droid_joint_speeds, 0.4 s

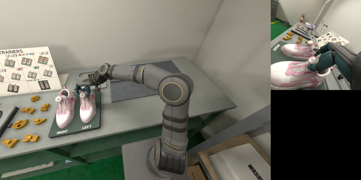R joints 23 28 64 97 30 33 -53, 424 355 957, -12 38 -92, 40 86 30, 22, tips 13 16 105, 13 63 106, 5 37 62. Torso joints 417. Base. Head -12 48. Camera 17 143 1387, 66 -14 -74, -21 -98 0

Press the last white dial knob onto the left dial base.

[0.05, -0.08, 0.05, 0.02, 0.03, 0.02, 0.01, 0.73, 0.000, 0.000, 0.000, 0.000, 0.000, 0.000, 0.000, 0.000, 0.000, 0.000, 0.000, 0.000, 0.000, 0.00, 0.00]
